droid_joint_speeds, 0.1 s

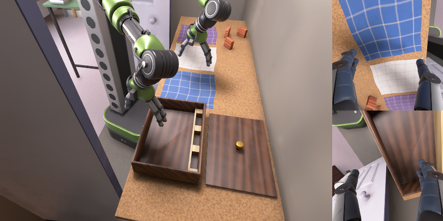R joints 31 26 56 -21 -115 -34, 461 -498 941, 0 1 -100, 100 0 0, 126, tips 0 -75 146, 12 74 147, -12 74 147. L joints -34 35 40 22 -109 35, 478 -98 942, 0 1 -100, -100 0 0, 126, tips 0 75 145, 12 -74 147, -12 -74 147. Torso joints 833. Base. Camera 750 -857 1451, -33 59 -74, 87 48 0

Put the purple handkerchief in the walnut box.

[0.03, -0.04, 0.10, -0.02, -0.03, -0.05, 0.00, 0.000, 0.000, 0.000, 0.000, 0.000, 0.000, 0.000, 0.000, 0.000, -0.02, -0.06, 0.14, 0.01, -0.05, 0.04, 0.00, 0.000, 0.000, 0.000, 0.000, 0.000, 0.000, 0.000, 0.000, 0.000, 0.000, 0.126, 0.044, 0.47]
